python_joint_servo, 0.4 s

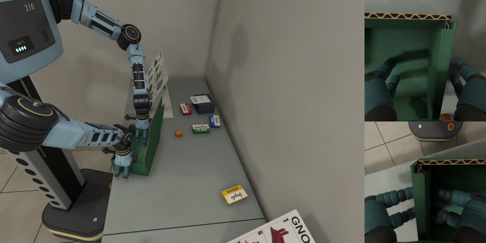R joints 66 13 -124 73 74 -48 -18, 400 -75 812, -1 0 -100, -2 100 0, 11, tips 19 -14 107, 19 14 108, -19 14 108, -19 -14 107. L joints 62 27 -115 79 66 -52 -21, 406 141 817, 0 2 -100, -4 100 2, 100, tips 19 58 131, 19 -58 131, -19 -58 132, -19 58 131. Torso joints 880. Base. Camera 662 -506 1524, -7 75 -66, 98 17 8
right.servo_j([1.149, 0.235, -2.156, 1.274, 1.288, -0.835, -0.318])
right.gripper.move(0.011)
right.move_thumb(0.019, -0.014, 0.107)
right.move_index(0.019, 0.014, 0.108)
right.move_middle(-0.019, 0.014, 0.108)
right.move_ring(-0.019, -0.014, 0.107)
left.servo_j([1.080, 0.464, -2.000, 1.378, 1.154, -0.912, -0.363])
left.gripper.move(0.100)
left.move_thumb(0.019, 0.058, 0.131)
left.move_index(0.019, -0.058, 0.131)
left.move_middle(-0.019, -0.058, 0.132)
left.move_ring(-0.019, 0.058, 0.131)
torso.move(0.880)
base.move(0.000, 0.000, 0.000)

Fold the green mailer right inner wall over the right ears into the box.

right.servo_j([1.114, 0.215, -2.154, 1.213, 1.295, -0.819, -0.347])
right.gripper.move(0.000)
right.move_thumb(0.019, -0.006, 0.101)
right.move_index(0.019, 0.001, 0.099)
right.move_middle(-0.019, 0.001, 0.098)
right.move_ring(-0.019, -0.001, 0.098)
left.servo_j([1.072, 0.430, -2.006, 1.336, 1.164, -0.936, -0.370])
left.gripper.move(0.099)
left.move_thumb(0.019, 0.059, 0.131)
left.move_index(0.019, -0.057, 0.131)
left.move_middle(-0.019, -0.056, 0.132)
